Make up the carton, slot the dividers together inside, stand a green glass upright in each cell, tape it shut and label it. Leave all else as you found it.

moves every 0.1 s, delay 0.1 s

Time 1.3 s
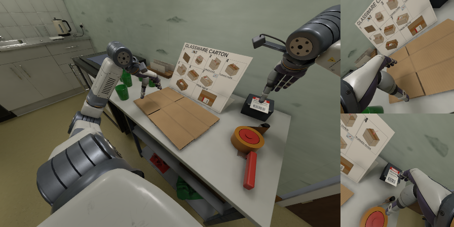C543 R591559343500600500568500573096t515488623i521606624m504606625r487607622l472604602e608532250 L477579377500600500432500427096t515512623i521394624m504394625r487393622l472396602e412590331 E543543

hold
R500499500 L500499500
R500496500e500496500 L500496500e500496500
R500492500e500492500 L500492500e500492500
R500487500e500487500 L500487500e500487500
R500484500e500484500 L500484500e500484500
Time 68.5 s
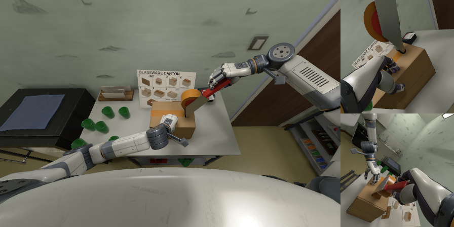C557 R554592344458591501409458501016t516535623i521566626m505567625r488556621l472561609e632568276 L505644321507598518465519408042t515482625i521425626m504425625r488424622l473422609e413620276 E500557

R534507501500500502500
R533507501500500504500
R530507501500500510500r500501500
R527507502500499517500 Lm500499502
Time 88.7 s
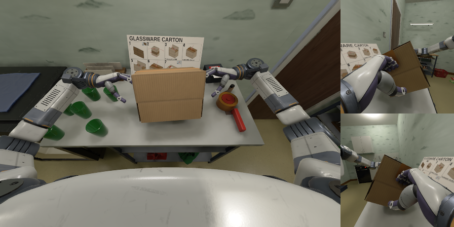C557 R544593345436555446423451541067t515505625i520587626m504587626r487589622l473587610e616589286 L456593338571555456430549448067t515495625i521413625m504412625r488411622l472410608e378591273 E500557

R495498496482505501500m500513499 L506498499482497496500e499499498
R495499496482505501500 L506499498482497496500e497497497
R495499495482505501500m499513500 L506499498482496496500m499489501e497498496
R494499495481505501500i501507499m499512500 L505499498482496497500i501493500e498501494
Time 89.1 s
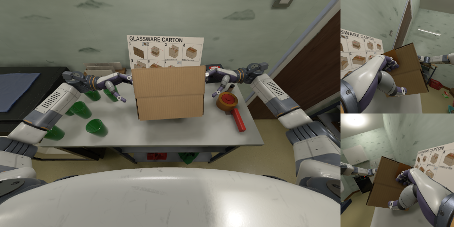C557 R543592344430536438428463559067t515505625i521586626m505589625r487589622l473587610e617590283 L457591338578536449437537431067t515495625i521414625m505411624r488411622l472410608e377590271 E500557

R494499495481505501500e503507488 L505499497482496497500i501492500e500504493
R494498495482505501500m499511500e500512487 L506498497482496496500e502508492
R495498494482505501500i501507500e500512486 L507499497482496496500m499491501e503510492
R494498494482505501500i501507500m498510501e503508487 L507499497482497496500i501492500e503511492
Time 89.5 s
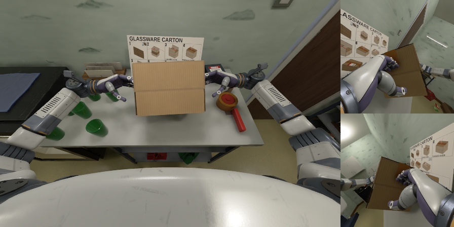C557 R543590343424519438435479573068t515505625i521587625m505590624r487589622l473587610e619592278 L458590337583519448445521419068t515495625i521413626m505410625r488411622l472410608e376592267 E500557

R494499494482505501500m498509501e504507486 L507499497482497496500m498492501e503511491
R494499494482505501500i502508500e503507487 L507498497482496496500i501491499m498493501e503509491
R494499495482505501500m499508502 L507499498482496498500e499502492
R493500496482504500500m499507502 L507500498482497499500m499494501
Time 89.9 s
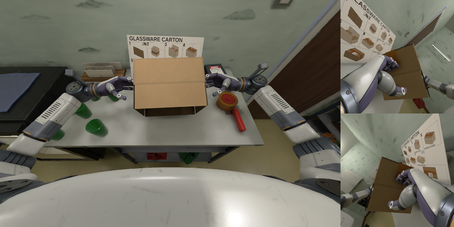C557 R543589342417503444444498583069t515505625i520588625m504591625r487589622l473587610e621595272 L459589337588502452452502412068t515495625i520413626m504410625r488411622l472410608e376595263 E500557

R493501497482504498500i502507499m499506501 L507501499482497500500i502492499m499494501
R493502497481504497500m499506501 L507502500481497501500
R493502497481504497500i501506499m499506501 L507502500481498501500m499494501
R493501497483503498500m499505501 L507502500483498501500m499495501
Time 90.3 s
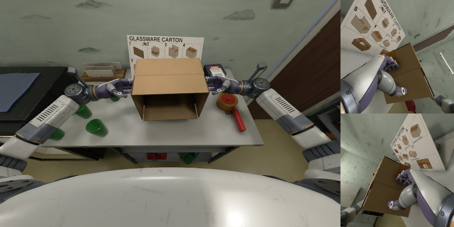C557 R542589342413493451451518585069t515505625i521589625m504590626r487589622l473588610e625592267 L459589338591493459458482411069t515495625i521411625m504410625r488411622l472410608e374592260 E500557

R493500497489501499500 L507501499489500501500
L506500498495501500500m500496501
Ri501504500m500504501 Li501495500
Lm500497500
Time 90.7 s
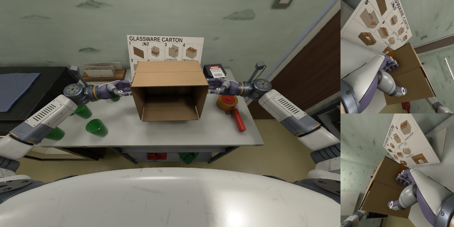C557 R542589342410488458456533584069t515505625i521590625m503590626r487589622l473588610e628589266 L459589339593488464462467413070t515495625i521410625m503410626r488411622l472410608e372588260 E500557

Rm500504500
Ri500504500m500504500 Li500496500m500498500
R494500498496499501500 L506500498496502499500
R494501498489501499500m500503500 L507500499489500500500m500499500
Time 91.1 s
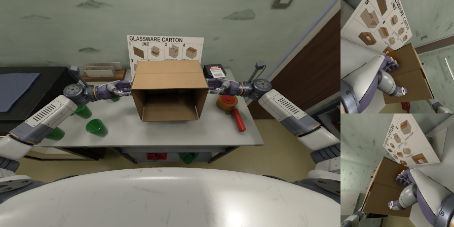C557 R542589342410487458456533583069t515505625i522588625m504590625r487589622l473588610e628589266 L459589339593488465462467413069t515495625i522411625m504409625r488411622l472410608e371588260 E500557

R493501497483503498500 L507501499483498501500
R493500497482504498500 L507500499481497501500i500495500m501500500
R493500497482504498500m501502501 L507501500482497500500
R493500498482504498500 L507501500482498500500
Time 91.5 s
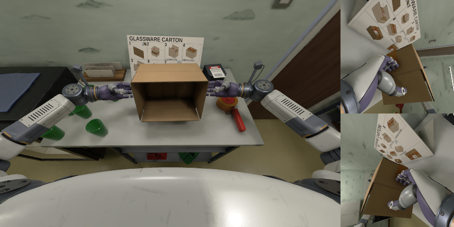C557 R541590343407482468463552577069t515505625i521589625m503590625r487589622l473588610e630585264 L460590340595482474468447421069t515495625i521412625m504410625r488411622l472410608e369584259 E500557

R494503499482504498500m501501501 L507503501482498501500m500500501
R493505500481503498500 L507505502481499502500m500501501
R493508501481501498500i499503501 L507508502481500502500i499496500
R493510502481501497500m500501501e499492511 L507510503481500502500i499497500
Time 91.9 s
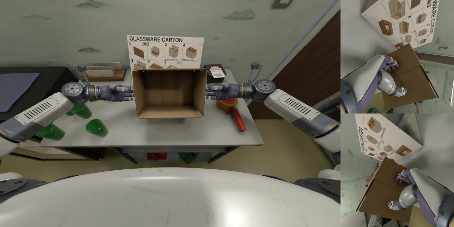C557 R540592343404479480471572563069t515505625i521590625m504589625r487589622l473588610e633580263 L461592342597480484474428435069t515495625i521411625m504411626r488411622l472410608e368579261 E500557

R493512502481501497500i499502500 L507512504481500502500
R493512502481500497500i500501500 L507512505481501502500
R493512502481500498500i500500499m501500500 L507512505481501502500i500498500
R493512504481501498500m501500500 L508512505481500502500m500501500
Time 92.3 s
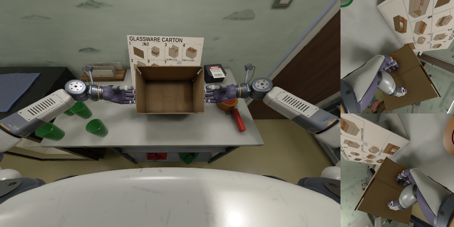C557 R540597345403481489478587543070t515505625i521591626m504590626r487589622l473588609e633577266 L461597345598481491479413456069t515495625i521410625m504411626r488411622l472410608e368578264 E500557

R493512504481501498500i500499500 L507513505481500502500i500499500
R493513503481501497500 L507513504480500502500e506500516
R493515504481501497500i500499500m500501500 L507515505481500501500
R493517504481500498500 L507517505481501501500i500499500
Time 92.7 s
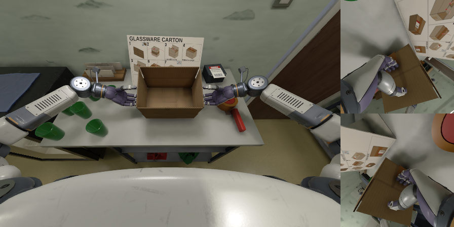C557 R539603347401484497484597520069t515505625i521590625m504588625r487589622l473588609e632576271 L462602347599485498484403480069t515495625i521410625m504412625r488411622l472410608e370577270 E500557

R494518504485499499500i500499500m500500501 L506519504484501501500i501500500
R494517502490499500500i500499500 L506518502489501501500
R494515501494500501500 L506516500
R495514500i500499500m500501501 L505514499498500498500
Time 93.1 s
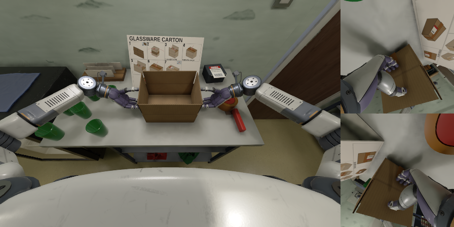C557 R539609349401487500487599502068t515505625i521589625m504587625r487589622l473589609e629578275 L463609349599488500488401498068t515495625i521411625m504412625r488411622l472410608e373579275 E500557

R501509499 L499509499i500501500
R511502499m500504501 L489502499m500499500
R517496499504499502500 L483495499503501498500m500498500
R517488498509499502500m500501499 L483489497509501498500
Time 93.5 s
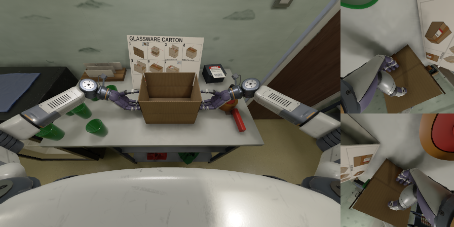C557 R542613349401486500486599500068t515505625i521588625m504589626r487589622l473589609e628579275 L460613349599487500487401499068t515495625i521412625m504412625r488411622l472410608e373580274 E500557

R512482496515499502500m500499499e510490486 L488483495514501498500
R508479494519499503500e511489484 L491479494519501498500
R507478494521499503500 L493477494521501497500
R506477494521499503500 L494477494521501497500
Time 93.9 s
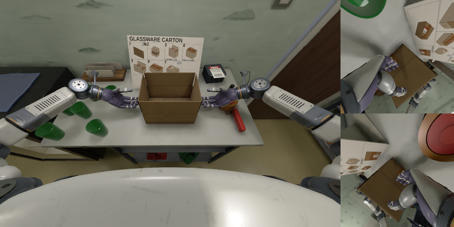C557 R546606347401484495483596521068t515505625i521588625m504588625r487589622l473589609e632576270 L455606347599484496484404479068t515495625i521412625m504412625r488411622l472410608e370578269 E500557

R506477494521499503500 L494477494521501497500
R506477494521499504500 L494477494521501497500
R506477494521499504500 L494477494521501497500
R506477494520499503500 L495477494521501497500
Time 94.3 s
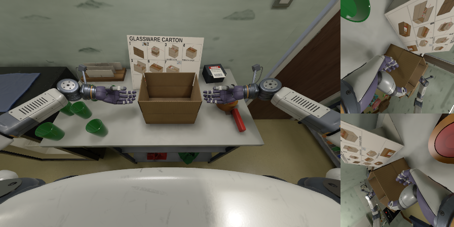C557 R549596344402482489479585548068t515505625i521588625m504588625r487589622l473589609e635573263 L453596344598482489479415452068t515495625i521412625m504412625r488411622l472410608e367575262 E500557

R504483496515499502500 L496483496516501497500e496493492
R502492498508499502500 L498492498e497495495
hold
hold
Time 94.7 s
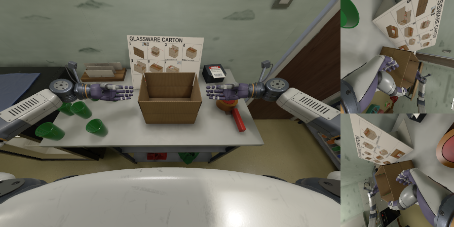C557 R550591343403482484476574562068t515505625i521588625m504588625r487589622l473589609e637572259 L452590343597482485476426437068t515495625i521412625m504412625r488411622l472410608e365572259 E500557

L500500500
hold
hold
R500500500 L500500500
L501500499
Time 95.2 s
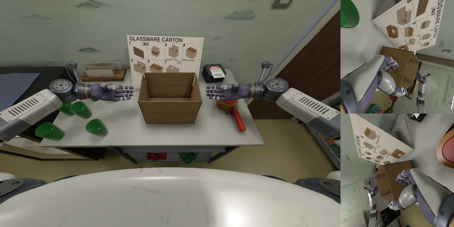C557 R550591343403481484475574562068t515505625i521588625m504588625r487589622l473589609e637572259 L452590342597481485476426438068t515495625i521412625m504412625r488411622l472410608e365572259 E500557

hold
R500499499
hold
R500500500
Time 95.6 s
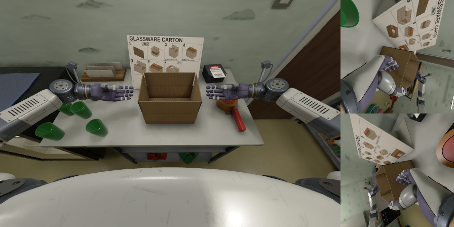C557 R550590343403481484475574562068t515505625i521588625m504588625r487589622l473589609e637572259 L452590342597481485476426438068t515495625i521412625m504412625r488411622l472410608e365572258 E500557

R500499501502499499500 L500498501502502501500
R498494502510493497500 L501494502510507503500
R497489503518487495500t500497500i500503500m500503500r500503500l500504499 L503489503519513505500t500503500i500497500m500497500r500497500l500497499
R496487504523484494500 L504487504523516506500
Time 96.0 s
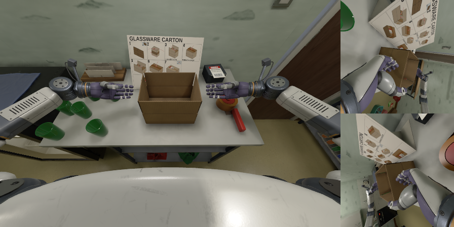C557 R549589343404486477473569567068t515505625i521588625m504588625r487589622l473589609e636573260 L452589342596486477474431433068t515495625i521412625m504412625r488411622l472410608e365573260 E500557

R496486504524483494500 L504486505523517506500i500498500
R496486504524483494500 L504486504523517506500
R496488503523483494500t500497500i500504500m500503500r500503500l500503499 L505488503523516506500t500503500i500497500m500497500r500497500l500498500
R495489502523483495500e489502523 L505489502524516506500
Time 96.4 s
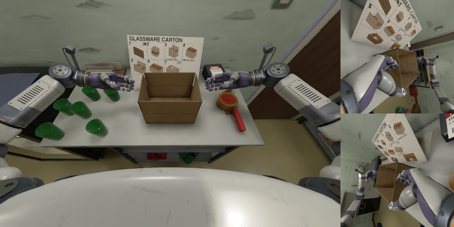C557 R548585343410503456463550578073t515503625i521590625m504591625r487591622l473593608e632577268 L453585343590502456463449422073t515498625i521409625m504409625r488409622l472407608e369578268 E500557

R495491502523483495500 L505491502524517507500l500498499
R495493502523484494500 L505493502523517507500
R495494502524484494500t500497500i500503500m500503500r500504500l500503499 L505494502523517506500t500503500i500497500m500497500r500496500l500496498
R495495501524483494500 L505495501523516506500
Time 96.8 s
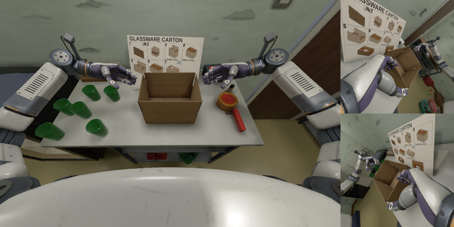C557 R547582343426530440445525580079t515500625i521594625m504594625r487594622l473595607e628578277 L455582343574531440445475420079t515500625i521406625m504406625r487406622l473407608e374580277 E500557

R495495500524483494500 L505495501524516506500m500497500
R495495500523483494500 L505495500523516506500l499496498
R495495500523483494500t500497500i500503500m500504500r500503500l499504498 L506494500524517506500t500503500i500497500m500496500r500497500l499494497e509493518
R494495500523483494500 L506495500523517507500m500497500
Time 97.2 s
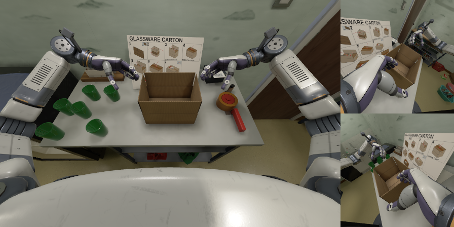C557 R546581344445557438428505569085t515497624i521597625m504597625r487598622l473597606e623577285 L456581343556556439429495430085t515503625i521403625m504403625r487402622l473406607e379580285 E500557

R494495499524484495500 L506495500523517507500
R494495499524484495500 L505496499523516506500
R495497498523483494500t501497499i500503500m500503500r501503500l499504498 L505497498524516506500t500503499i500497500m500497500r500497500l499494497
R495499498523483494500e496493508 L505499498523516506500
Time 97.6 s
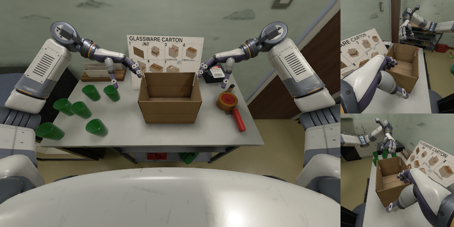C557 R544580344464579451414491550091t514494624i521600625m504600625r487600622l472599605e619576290 L458580344537579451414508449091t515506625i521400625m504400625r487400622l473404606e382577291 E500557

R495501498523483494500 L505501498523517506500
R495504498523484494500r500501500l500501499 L506504498523517506500
R495506497524484494500t500496499i500503499m500504500r500504500l500503498 L505506498523517507500t500504499i500497499m500496500r500496500l500495497
R496507497524483494500 L505506498524516507500
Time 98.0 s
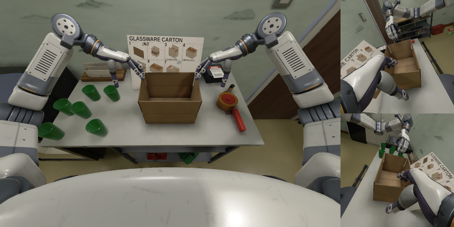C557 R543581344481594473404487524096t515491623i521603625m504603625r488603622l472601604e618574293 L459581344520594473404513475096t515509624i521397625m504398625r487397622l472400605e384576293 E500557

R497509497522484495500 L504509497522515506500
R499518498517488496500t500499500 L501518498517512504500
R503527499511492497500 L497528499511508503500
R509532500 L491532499505504501500
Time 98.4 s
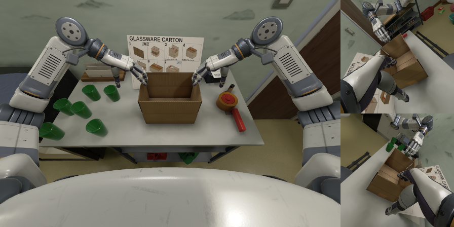C557 R542587344490600498400491502096t515488623i521606624m504606625r488607622l472602604e618575293 L460587344510600497401510497096t515513623i521394624m504394626r487393622l473398604e384577293 E500557

R516529500 L484529500e488505482
R525519500 L474519500500500500500e486500481
R532511500 L467511499e485497481
R534511500500500500500i500498501 L466511499e486497481
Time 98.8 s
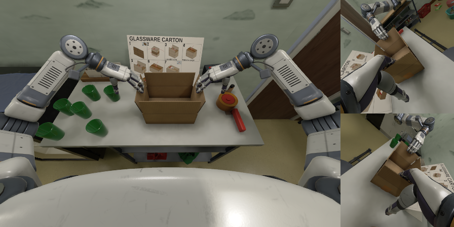C557 R550597344491600500400491499096t515488623i521608623m504606625r488607622l472602603e622578286 L452597344509600500400509499096t515513623i521392623m504394626r487393622l473398604e380580286 E500557

R531514501i500496501 L469514500i500503501
R519510501 L481510500i500504501
R509505500i500495502m500496501
Li500504502m500504501
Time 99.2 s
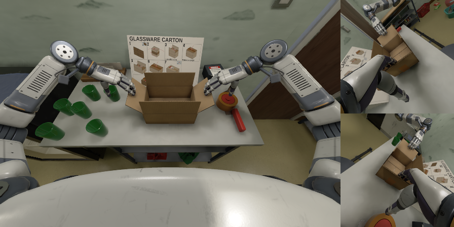C557 R559601344491600500400491499096t515488623i521608623m504610625r488608622l472602603e626578281 L442601344509600500400509499096t515513623i521392623m504391625r487392622l473398604e376579280 E500557

Rm500495501r500498500 Li500505502m500505501r500501500
Ri500494502m500494501 Lr500502500
Rr500499500 L498501500i499506502m500506501r500501500
R507507501m500494501 L492507500
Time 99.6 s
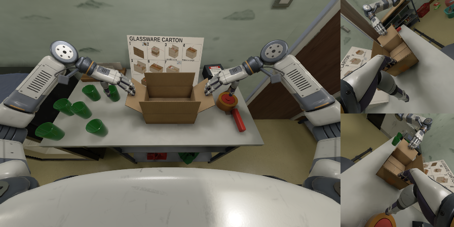C557 R560601344491600500400491499096t515488623i521607624m504608625r488606622l472603603e626578280 L442601344509600500400509500096t515512623i521393624m504391625r487393622l473398603e376579280 E500557

R514514501i500495502 L486514500
R506503500 L495503500m500506501
R490482500m500494501 L510482501i500506502
R477465501 L524466501
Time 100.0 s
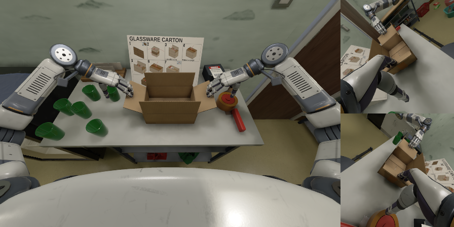C557 R562603344491600500400491499096t515488623i521605624m504606625r488606622l472603603e627578279 L440602344509600500400509499096t515513623i521395624m504394625r487393622l473398603e375579278 E500557

R471461501e490488523 L529461501l499498499
R467465501501500500500i499500500m501500500e487490524 L533464498499501500500i500501500m501500500
R462470503503501500500i500503499m500503500e484493525 L537467495498502500500i500497499m500497499
R457483508506501500500m500504499 L543478490495503499500i500495498m500496499
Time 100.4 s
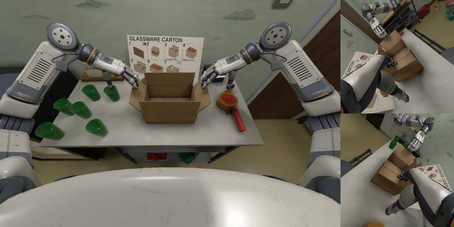C557 R550588344491600501400491499096t515488623i521602625m504602626r488606622l472603603e623575287 L452588343509600499400509500096t515513623i521399626m504397626r487393622l472396603e379577287 E500557

R453496513509502501500i500503499 L548489486492505499500i500496499
R451504515511502501500 L550496484491506499500
R451506516512502501500 L550497483491507499500
R453508515512502501500 L548500482491506499500
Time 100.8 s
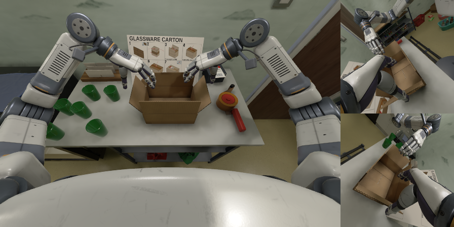C557 R533586349491599511400491501096t515488623i521606624m504606625r488606622l472603603e614575297 L469583338509599490401510505096t515513623i521394624m504394625r487393622l472396602e390577298 E500557

R455511514511502501500 L544503483492506499500
R470522510507501500500 L529517489494504499500e517509508
R487534505 L513531495
R498535507501500500500 L502535494
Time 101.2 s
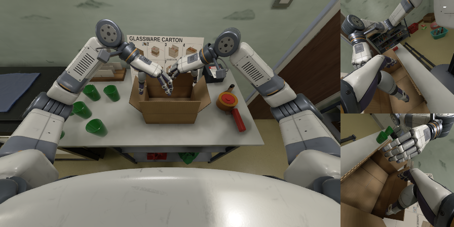C557 R516593356492596525400491502096t515488623i521606624m504606625r488606622l472603603e604579303 L486587331508597478401511512096t515513623i521394624m504394625r487393622l472396602e400579306 E500557

R500527513 L500528489
R500514522 L499517482
R500506529 L499510475
R501504531 L499509472i502500500
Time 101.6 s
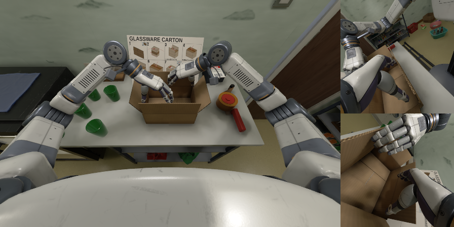C557 R515602362491596526400491501096t515488623i521606624m504606625r488606622l474604602e602584302 L486597326509597478401512512096t515513623i519393624m504394625r487393622l472396602e398585301 E500557

R501508530 L500513470
R501512528r497501500l496501499 L501518472i504501501
R501514525r497501500 L500519477
R501503511r496499501l499501499 L500505492
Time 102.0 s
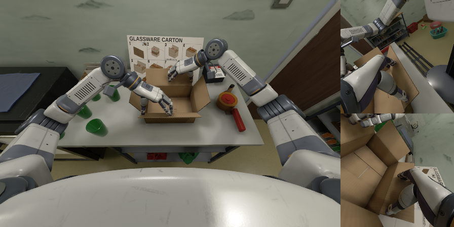C557 R515605373490596526400490500096t515488623i521606624m505607625r492609621l472603603e597584306 L486602316510597478401512511096t514513623i518394624m504394625r487393622l472396602e393588296 E500557

R502487494r495496502 L499486508t503499500i505501500
R502474485r494495502e512488499 L500471518t505500501i505502501
R501467482r494495502l500503498 L500463519t502500500
R500462483r494497501 L500459517
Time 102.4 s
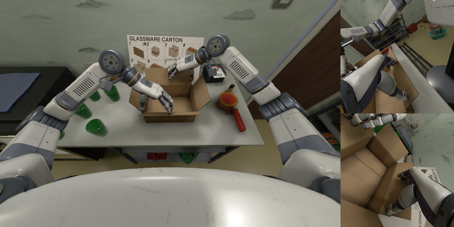C557 R516599370491596526400491501096t515488623i521606624m504606625r488607622l472601604e598582306 L486595318509597478401512512096t516512623i523394624m504394625r487393622l472396602e394587297 E500557

R500460484500501500500r498499500 L500457515t499500500
R500471490r501501499l500502499 L500470510i498499500
R500487496r502502499 L500486505i497499499
Rr502502500l499503498 L500498501
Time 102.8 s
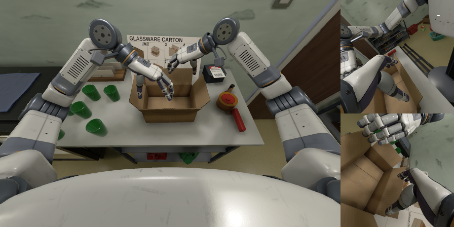C557 R516586365491596527400491502096t515488623i521606624m504606625r486606622l473602604e600576308 L486581323509597478401512512096t515512623i523395625m504394625r487393622l472396602e398579305 E500557

hold
R500500500r501500500
hold
hold
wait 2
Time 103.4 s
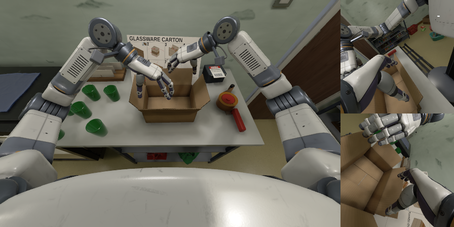C557 R516585365491596526400491502096t515488623i521606624m504606625r487607622l472601604e600575308 L486581323509597478401512512096t515512623i521398626m504394625r487393622l472396602e399579305 E500557

R510499496496503500500t500505501i500497501m500495500r500496500l500499500 L490499509501493500500
R519497491493507501500t500510501i500489501m500488500r500489500l500495503 L480499518502486501500
R525496488491509501500t500509501m500494500r500489500 L475498522503481501500e476491484
R524496488491509501500t500512500i500490500m500491500r500492500l500495502 L475498522503481501500
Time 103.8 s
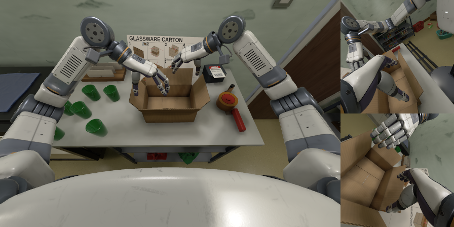C557 R521585363492597521401490508088t515495624i520598626m504598625r487599622l473597606e602575306 L482581328511598481401511500096t515512623i521398626m504394625r487393622l472396602e395578302 E500557

R525497489490509501500t500506500r500495500l500497501 L475498523503481501500
R525497489490508501500t500510500i500490500m500489500r500490500l500494502 L476499522503482501500
R525496490491508501500i501495500m500489500r500489500l500492502 L476498522503482501500
R525496489491509501500t500512500i501491500m500490500r500491500l500491501 L475498522503482501500
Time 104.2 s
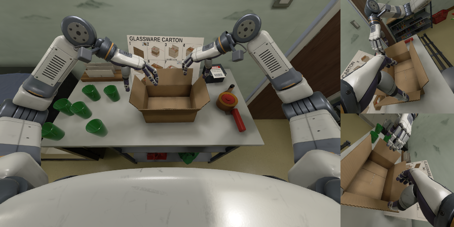C557 R529584358492599510402490520072t515504624i520590625m504591625r488591622l473592608e610575301 L473580336514598487403510477096t515512623i521398626m504394625r487393622l472396602e387575296 E500557

R524496489491509501500t500502500i500499500m500500501r500495500 L476498522503482501500
R525497489490509500500t500507500i500496500m499500500r500496500l500496500 L476499522503481501500
R525497489490508500500t500508500i500491500m500490500r500490500l500494500 L476499523503481501500
R525497489491508501500t500511500i500488500r500488500l500488500 L476499522502482501500
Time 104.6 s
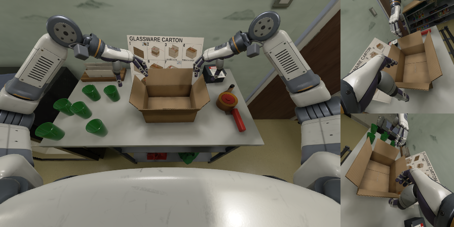C557 R541582353492600497406493535056t515513624i521583625m504584625r488581622l473583609e616573296 L462580347515599496414511450096t515512623i521398626m504394625r487393622l472396602e381573291 E500557

R525497489491509501500t500510500i500488500m500488500r500488500l500488500 L476498522503482501500
R525497489491509501500t500510500i500488500m500488500r500488500l500488500 L476498522503482501500
R525497489491508501500t500509500i500488500m500488500r500489500l500490500 L476498522503482501500
R523497490491508501500t500510500i500494500m500489500r500495500l500495500 L478498521502483501500
